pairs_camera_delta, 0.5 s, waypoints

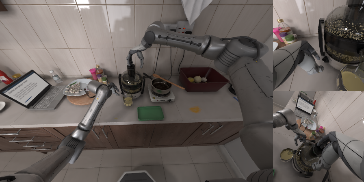R -8 -177 623, 0 73 69, -89 -32 34, 67, tips 12 9 134, 24 92 135, 6 92 135, -11 93 131. L -156 13 769, 49 57 66, 20 67 -72, 14, tips 15 -29 134, 16 -72 136, 6 -47 80, -11 -44 71. Base. Head -3 43. Camera 599, 0 -73 -68

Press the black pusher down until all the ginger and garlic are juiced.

R: position x=+0 y=+4 z=+1 rotation rx=-0.3 ry=+0.2 rz=-0.1 grip=+1 thumb thumb_x=+0 thumb_y=+1 thumb_z=+0 index index_x=+0 index_y=+0 index_z=+0 middle middle_x=+0 middle_y=+1 middle_z=+0 ring ring_x=+0 ring_y=+0 ring_z=+0 | L: position x=+0 y=+0 z=+0 rotation rx=+0.6 ry=+0.0 rz=+0.0 grip=+1 thumb thumb_x=+0 thumb_y=+0 thumb_z=+0 index index_x=+0 index_y=-1 index_z=+0 middle middle_x=+0 middle_y=+0 middle_z=+0 ring ring_x=+0 ring_y=+0 ring_z=+1 | base forward=+0 left=+0 turn_left=+0.0
